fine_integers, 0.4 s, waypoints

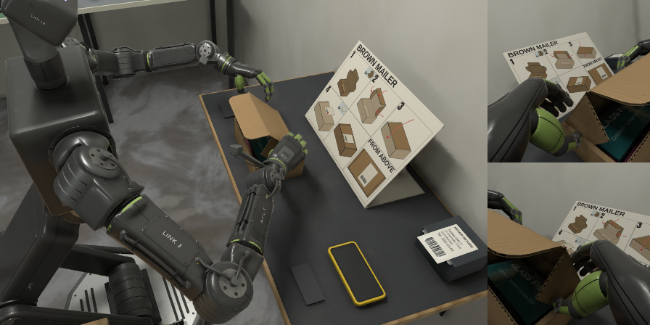R 527 -81 105, 29 59 -75, 81 26 52, 51, tips 17 15 124, 21 82 125, 4 81 125, -13 81 122, -28 83 109. L 553 135 122, 13 -62 -77, -75 45 -49, 42, tips 15 -20 124, 21 -78 125, 4 -76 125, -13 -74 122, -28 -76 109. Base. Camera 98 -791 897, 28 64 -71, 92 -40 0
52684,-8112,10453,-15277,-24324,-10810,5091,1706,1526,12406,2111,8164,12519,422,8069,12526,-1251,8110,12185,-2762,8285,10913,55320,13531,12172,12258,-25384,9775,4214,1537,-1993,12360,2119,-7788,12512,372,-7627,12490,-1250,-7376,12162,-2764,-7596,10936,0,0,0

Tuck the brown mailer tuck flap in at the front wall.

52666,-8174,9929,-15341,-24351,-10704,5110,1114,1029,12398,2108,7355,12530,322,7872,12525,-1252,8074,12177,-2758,8270,10915,51599,14204,19118,15383,-25351,7837,6032,1541,-900,12456,2116,-8421,12512,373,-8455,12492,-1250,-8460,12162,-2774,-8677,10947,-3,-4,-1
